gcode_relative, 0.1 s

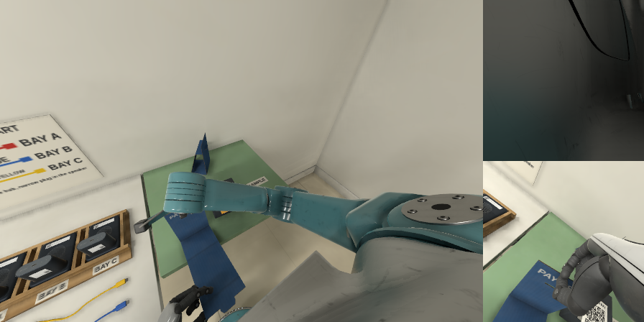R 436 -31 160, 1 10 -100, 100 -10 0, 0, tips 17 39 107, 22 43 97, 6 45 63. L 220 -8 77, 0 -89 -46, -63 35 -69, 16, tips 15 -25 125, 15 -67 125, 6 -44 74. Base. Camera 128 -45 592, 62 -40 -68, -54 -84 0

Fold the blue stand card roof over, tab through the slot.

T1 G91 G1 X0.0 Y0.0 Z0.0 A0.0 B0.0 C0.0 S0.2
T2 G91 G1 X3.3 Y1.5 Z10.8 A-3.0 B0.1 C0.2 S9.3
T2 M100 (thumb) 0.0 -1.6 0.0
T2 M100 (index) 0.0 1.5 0.0
